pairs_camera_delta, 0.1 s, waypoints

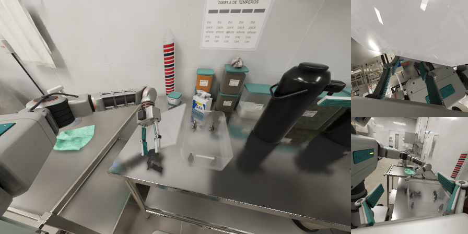R 330 27 240, -96 -11 25, 23 -83 50, 144. L -100 134 481, 15 92 -36, 84 -31 -45, 59. Camera 486, 0 -79 -62

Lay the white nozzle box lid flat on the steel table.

R: position x=+0 y=+0 z=+0 grip=+1 | L: position x=-21 y=+14 z=+39 rotation rx=+4.4 ry=-12.8 rz=+16.8 grip=-10
